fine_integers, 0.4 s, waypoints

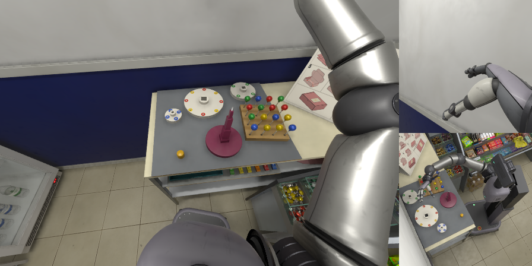R 593 85 461, -15 93 -34, 79 32 52, 81, tips 13 -11 103, 20 89 104, 5 90 105, -8 33 55. Base. Head 9 56. Camera 121 10 512, 55 9 -83, 16 -99 0
59263,8517,46122,-8593,-19823,-12718,8060,1263,-1060,10321,1991,8889,10432,526,8960,10529,-850,3340,5539,0,0,0,1600,9830

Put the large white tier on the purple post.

60484,7105,33056,-11642,-23108,-6528,8060,1251,-1032,10330,1995,8892,10430,529,8961,10529,-848,3340,5529,-5,21,0,1597,9825
